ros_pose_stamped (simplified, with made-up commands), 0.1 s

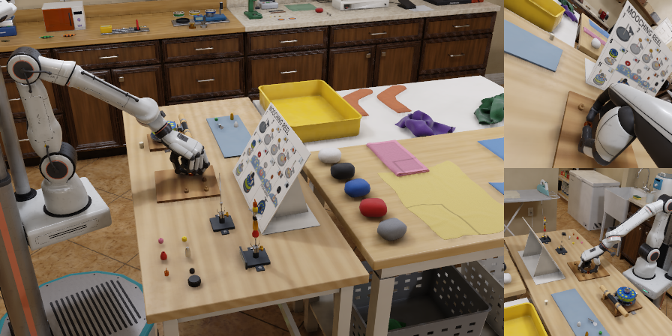R 479 -181 7, 0 0 -100, 77 -64 0, 1, tips 24 50 154, 26 83 156, 9 61 93, -14 58 83, -30 58 75. Base. Camera -246 -1810 999, 46 75 -48, 85 -53 -2
pose: {position: {x: 0.4793, y: -0.1808, z: 0.0074}, orientation: {x: 0.906, y: 0.423, z: 0.000, w: 0.002}}
gripper: {position: 0.0011}
thumb: {thumb_x: 0.0245, thumb_y: 0.0496, thumb_z: 0.1541}
index: {index_x: 0.0257, index_y: 0.0829, index_z: 0.1559}
middle: {middle_x: 0.0090, middle_y: 0.0612, middle_z: 0.0931}
ring: {ring_x: -0.0137, ring_y: 0.0580, ring_z: 0.0831}
little: {little_x: -0.0302, little_y: 0.0576, little_z: 0.0750}
base: {forward: 0.0000, left: 0.0000, turn_left: 0.000}

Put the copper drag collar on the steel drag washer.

pose: {position: {x: 0.4799, y: -0.1790, z: 0.0213}, orientation: {x: 0.906, y: 0.423, z: -0.001, w: 0.002}}
gripper: {position: 0.0000}
thumb: {thumb_x: 0.0266, thumb_y: 0.0646, thumb_z: 0.1475}
index: {index_x: 0.0282, index_y: 0.0698, index_z: 0.1493}
middle: {middle_x: 0.0090, middle_y: 0.0613, middle_z: 0.0906}
ring: {ring_x: -0.0147, ring_y: 0.0588, ring_z: 0.0805}
little: {little_x: -0.0302, little_y: 0.0586, little_z: 0.0729}
